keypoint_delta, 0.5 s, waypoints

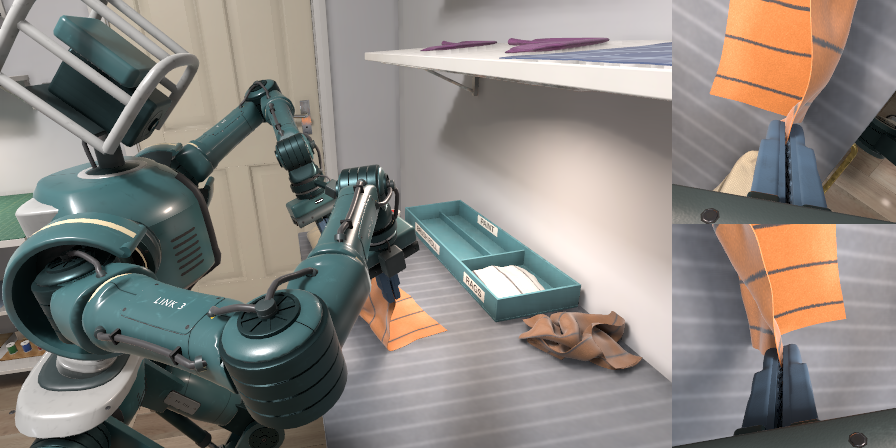R 63 386 610, 19 95 24, 87 -27 41, 2. L -32 387 812, 30 96 -1, -87 26 -42, 2. Base. Camera 498, -3 39 92, 100 7 0

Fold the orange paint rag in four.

R535505518471503485464511482 L539505523469503487462511483 B500500500
